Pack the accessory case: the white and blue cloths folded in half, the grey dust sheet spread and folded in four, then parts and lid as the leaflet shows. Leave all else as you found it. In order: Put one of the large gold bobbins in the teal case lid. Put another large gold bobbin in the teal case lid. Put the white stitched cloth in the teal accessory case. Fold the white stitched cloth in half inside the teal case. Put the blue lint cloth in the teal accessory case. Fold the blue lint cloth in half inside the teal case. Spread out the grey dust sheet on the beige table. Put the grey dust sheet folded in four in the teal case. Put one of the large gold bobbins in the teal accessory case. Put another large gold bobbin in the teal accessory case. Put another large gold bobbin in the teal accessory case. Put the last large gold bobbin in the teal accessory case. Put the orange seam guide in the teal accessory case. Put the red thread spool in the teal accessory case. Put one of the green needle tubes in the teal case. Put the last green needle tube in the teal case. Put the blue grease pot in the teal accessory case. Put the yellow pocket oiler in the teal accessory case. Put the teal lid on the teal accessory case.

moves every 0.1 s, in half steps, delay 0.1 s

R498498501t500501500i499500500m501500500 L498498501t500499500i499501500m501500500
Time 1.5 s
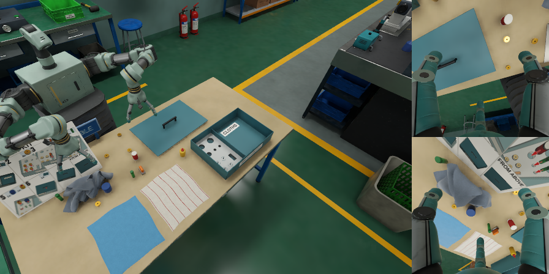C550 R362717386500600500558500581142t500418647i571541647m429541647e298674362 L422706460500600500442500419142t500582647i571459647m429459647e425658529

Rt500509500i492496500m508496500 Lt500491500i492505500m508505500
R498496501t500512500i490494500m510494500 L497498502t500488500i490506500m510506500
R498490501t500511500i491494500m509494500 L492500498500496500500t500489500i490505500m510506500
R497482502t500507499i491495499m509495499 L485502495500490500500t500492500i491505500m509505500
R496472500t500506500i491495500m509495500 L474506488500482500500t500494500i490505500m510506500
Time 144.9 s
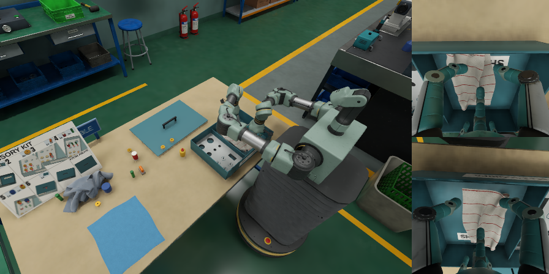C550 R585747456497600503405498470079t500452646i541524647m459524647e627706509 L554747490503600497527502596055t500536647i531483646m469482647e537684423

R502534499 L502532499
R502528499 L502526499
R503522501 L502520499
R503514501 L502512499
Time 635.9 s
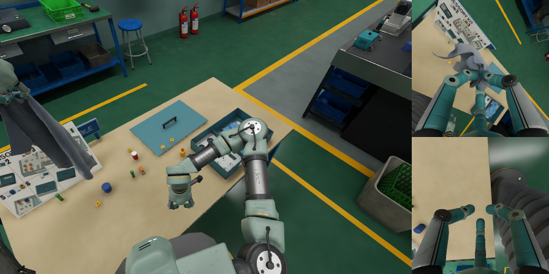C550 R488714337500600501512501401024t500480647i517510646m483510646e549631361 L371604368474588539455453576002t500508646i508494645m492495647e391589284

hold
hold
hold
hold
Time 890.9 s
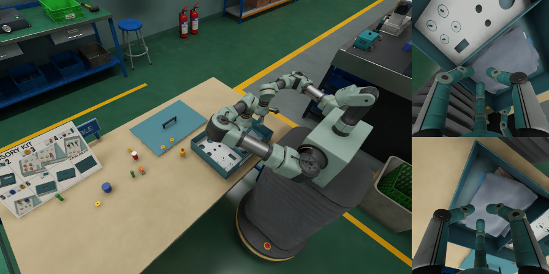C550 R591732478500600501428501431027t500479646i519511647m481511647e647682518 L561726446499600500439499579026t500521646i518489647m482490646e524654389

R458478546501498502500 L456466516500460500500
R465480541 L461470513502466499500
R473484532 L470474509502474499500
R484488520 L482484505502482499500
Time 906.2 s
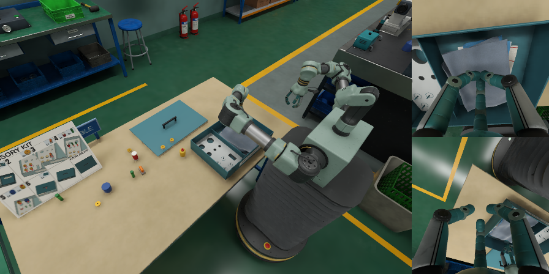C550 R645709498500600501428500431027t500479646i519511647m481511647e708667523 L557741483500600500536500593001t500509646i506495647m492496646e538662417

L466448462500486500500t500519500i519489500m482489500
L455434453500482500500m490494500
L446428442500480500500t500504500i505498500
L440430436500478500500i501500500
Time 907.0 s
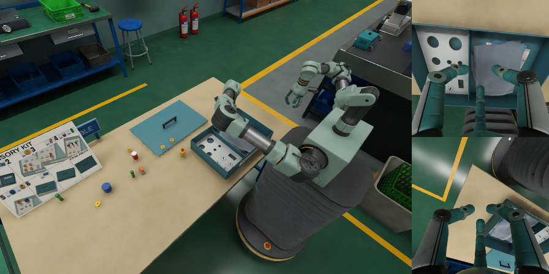C550 R645709498500600501428500430027t500479646i519511647m481511647e708667523 L542724468500600500517500599048t500532646i528484647m472484647e529651399

L416486413498480497500
L415486412500482496500
L415488412498480497500
L415488412498482497500
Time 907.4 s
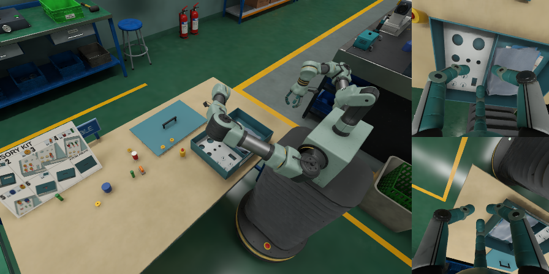C550 R645709498500600501428500430027t500479646i519511647m481511647e708668523 L527722454502600499506501600046t500531646i527484647m473485647e523650385

L416488413497480495500
L416488413497482495500
L416488413498482497500
L416488413498482497500
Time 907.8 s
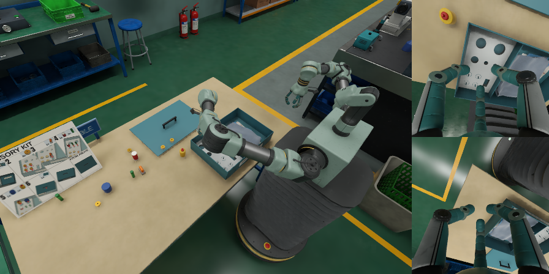C550 R645709498500600501428500430027t500479646i519511647m481511647e708668523 L513720440505600499495502600046t500531646i527485647m473485647e520651371

L416486413498480497500
L416486413498480497500
L418488412498480497500
L418488412498482497500
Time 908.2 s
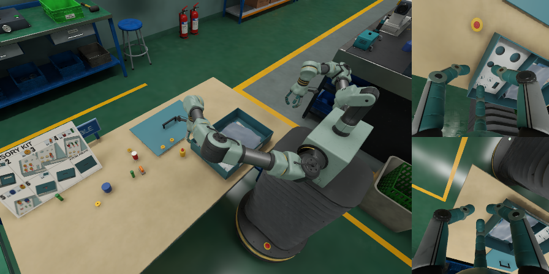C550 R645709498500600501428500430027t500479646i519511647m481511647e708668523 L498718426508600498484503599046t500531646i527485647m473485647e519651361

L418488412498482497500
L416486413498482497500
L420488416498482497500
L422488419498482497500
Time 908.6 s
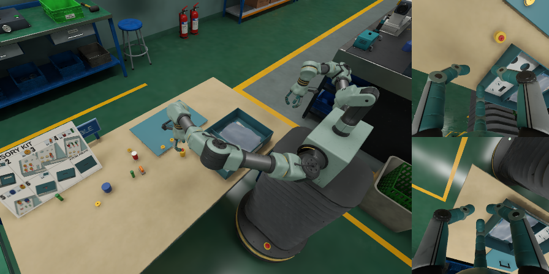C550 R645709498500600501428500430027t500479646i519511647m481511647e708667523 L484717412511599498473505596046t500531646i527485647m473485647e519652356

L434490430498484497500
L448490445499488498500
L469492466497492499500
L485496481
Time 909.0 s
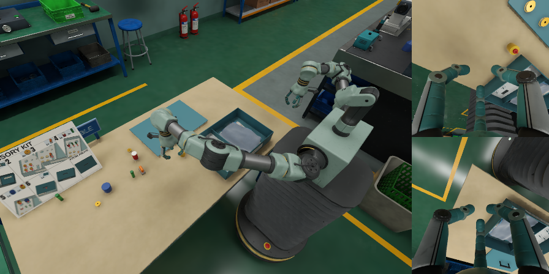C550 R645709498500600501428500430027t500479646i519511647m481511647e708667523 L471715400513599499464506593046t500531646i527485647m473485647e519653356

hold
hold
hold
hold
hold
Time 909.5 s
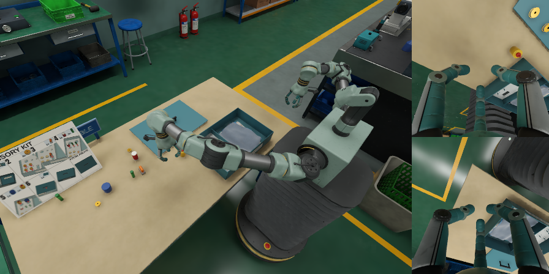C550 R645709498500600501428500430027t500479646i519511647m481511647e708667523 L469715398513599498463507592046t500531646i527485647m473485647e519654357

L504496500
L506496501
hold
hold
hold
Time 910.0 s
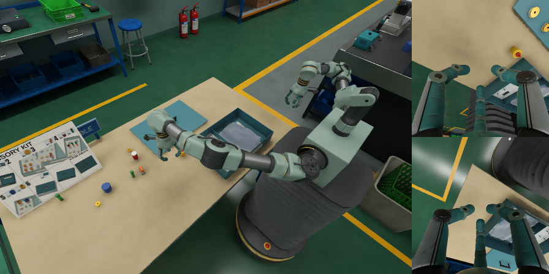C550 R645709498500600501428500430027t500479646i519511647m481511647e708667523 L469715398513599498463507593046t500531646i527485647m473485647e519653357

hold
B498504496
B495510490
B491518482
B488526474
R499494491500500500500 B484534466
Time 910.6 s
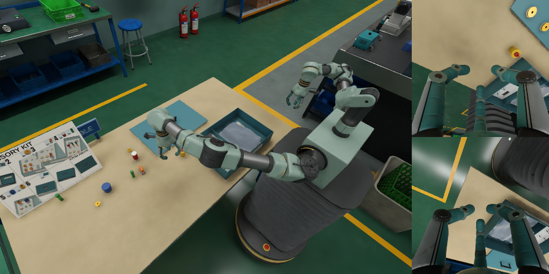C550 R647710495500600501426500432027t500479646i519511647m481511647e710667518 L469715400513599497465507593046t500531646i527485647m473485647e516653356

B482541460
B479547454
R499498498 B477553448
B475558443
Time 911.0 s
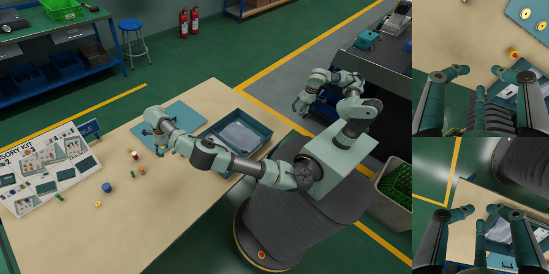C550 R652709478500600500420500441027t500479646i519511647m481511647e717667495 L464715403513599496475507597046t500531646i527485647m473485647e507653355

B473563439
B472566435
B471568433
B471569432
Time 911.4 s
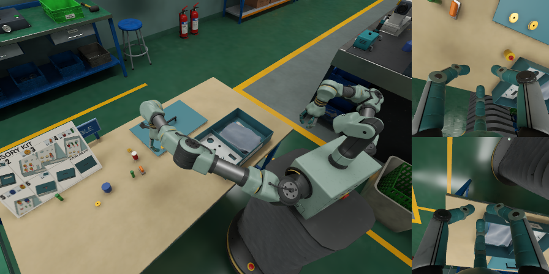C550 R656709453500600500411500455027t500479646i519511647m481511647e723668457 L458715410512599494492507599046t500531646i527485647m473485647e493653356

B471570431
B471570431
B471569433
B472566436
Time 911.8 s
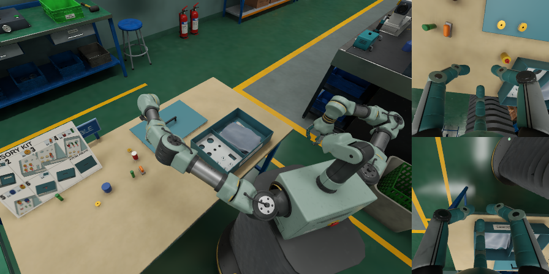C550 R655709423500600501404500473027t500479646i519511647m481511647e722668415 L453715420510599492512507599046t500531646i527485647m473485647e476654360

B473563439
B475558443
B477553447
B479547453
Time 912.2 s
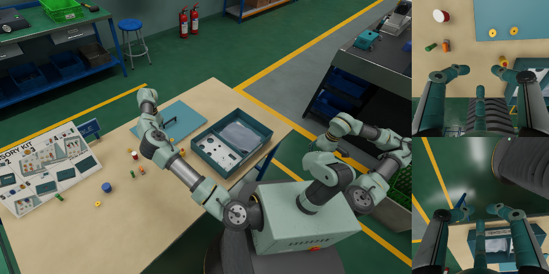C550 R649709396500600501400500491027t500479646i519511647m481511647e714668377 L449715428509599490529507596046t500531646i527485647m473485647e462654366

B481541459
B484534466
B488527473
B491520481
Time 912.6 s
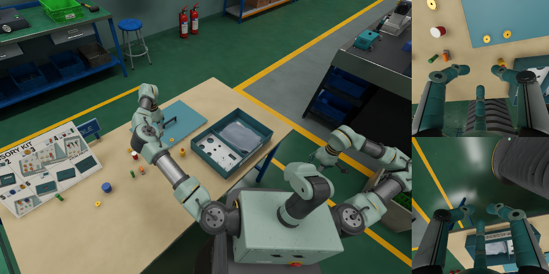C550 R642709379500600501400500503027t500479646i519511647m481511647e705668352 L448715435508599489540507591046t500531646i527485647m473485647e454653372

B495511489
hold
B500501499
B499501499
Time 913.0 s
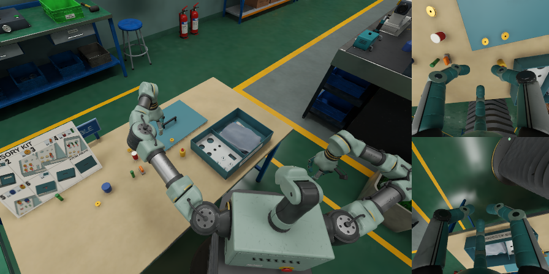C550 R640709374500600501400500506027t500479646i519511647m481511647e702668344 L448715437507599489543507590046t500531646i527485647m473485647e451653374

B499502498
B498503497
B498505496
B497505495
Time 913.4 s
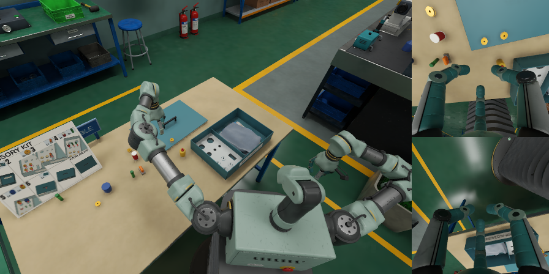C550 R640709374500600501400500507027t500479646i519511647m481511647e701668343 L448715437507599489544507590046t500531646i527485647m473485647e450653373

B497506494
B497506493
B497507493
B497508492
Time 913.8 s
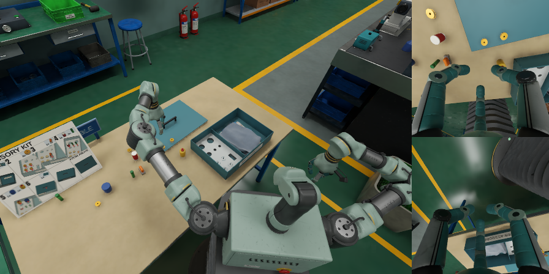C550 R639709371500600501400500509027t500479646i519511647m481511647e699668340 L448715438507599488545507589046t500531646i527485647m473485647e449653374

B496509492
B496509491
B495509491
B495510490
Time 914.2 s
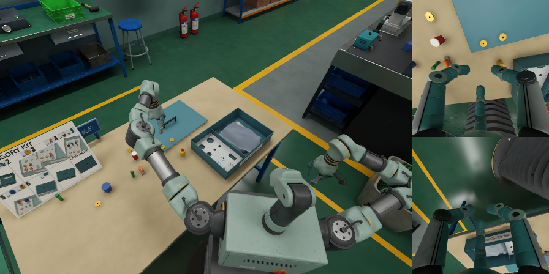C550 R637709368500600501401500511027t500479646i519511647m481511647e697668336 L448715440507599488547507588046t500531646i527485647m473485647e448653376

B495510490
B495510490
B495510490
B495511489
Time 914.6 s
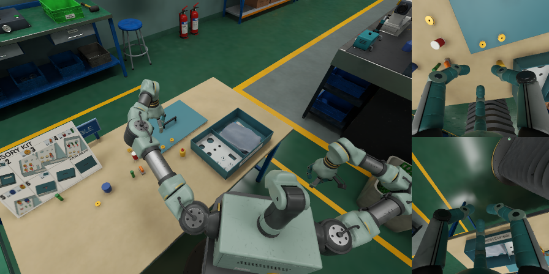C550 R635709364500600501401500514027t500479646i519511647m481511647e694668330 L448715441506599488550507586046t500531646i527485647m473485647e446653377

B495511489
B495510490
B495510490
B495510490
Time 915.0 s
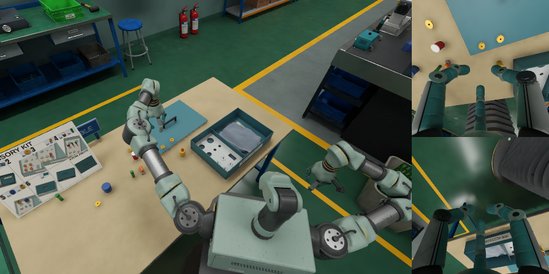C550 R632709361500600501401500517027t500479646i519511647m481511647e690668324 L448715443506599488552507585046t500531646i527485647m473485647e444653379

B495509490
B496509491
B496509491
B496508492
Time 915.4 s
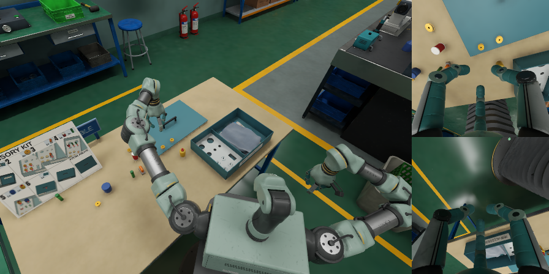C550 R630709357500600501402500519027t500479646i519511647m481511647e687668319 L448715444506599488555507583046t500531646i527485647m473485647e443653381

L501498497 B496507493
B497507494
B497506494
B498505494
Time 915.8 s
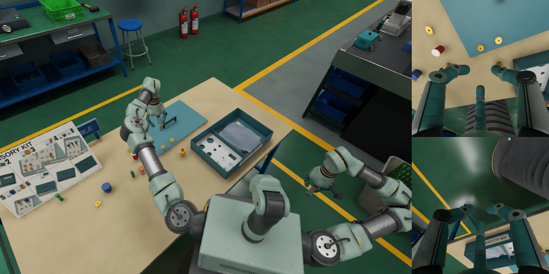C550 R628709354500600501402500521027t500479646i519511647m481511647e684668315 L448715445505599488556507582046t500531646i527485647m473485647e441653382

B498504495
B498504496
hold
B499502498
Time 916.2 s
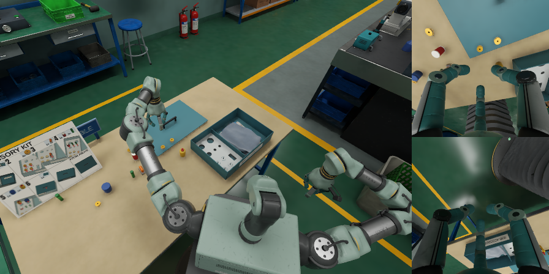C550 R627709353500600501403500523027t500479646i519511647m481511647e683668313 L448715446505599488558507581046t500531646i527485647m473485647e440653383

hold
hold
hold
hold
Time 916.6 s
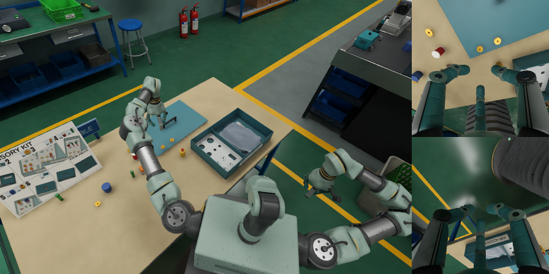C550 R627709352500600501403500523027t500479646i519511647m481511647e682668312 L448715446505599488558507581046t500531646i527485647m473485647e440653383

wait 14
R501500497 L501500497
R501510497e499512503 L501508497e506514506
R501526497e499528503 L501526497e506530506
R501546497e499544503 L500544496e506546506
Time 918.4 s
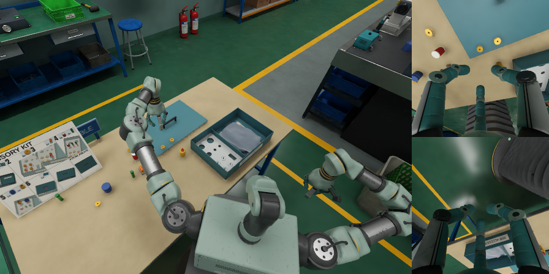C550 R627710352500600501403500523027t500479646i519511647m481511647e682668312 L448715447505599488558507581046t500531646i527485647m473485647e440654383

R499558498e499556503 L500558496e506558506
R499560498e499560503 L501558497e506562506
R499552498e499554503 L502550496e506556506
R501548497e499552503 L502546496e506554506
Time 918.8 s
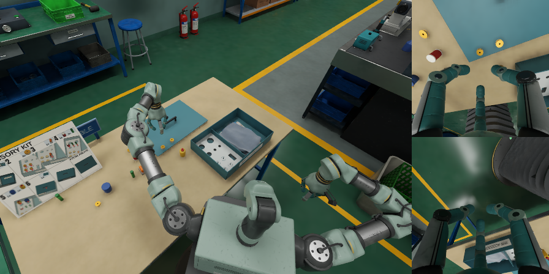C550 R627719352500600500403500523027t500479646i519511647m481511647e682676312 L448724446505599487558507581046t500531646i527485647m473485647e440662383

R501546497e499550503 L500546496e508552505
R501542497e498550504 L501542497e509552506
R501528497e498538504 L501528497e510540505
hold
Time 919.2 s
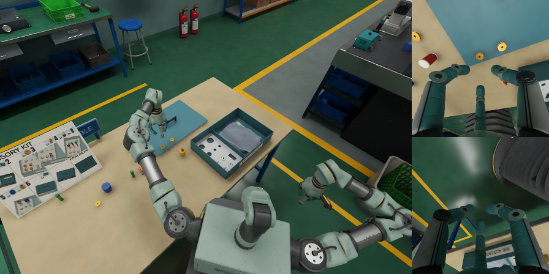C550 R627727352500600501403500523027t500479646i519511647m481511647e682685312 L448733446505599488558507581046t500531646i527485647m473485647e440671383

L501500497
hold
hold
hold
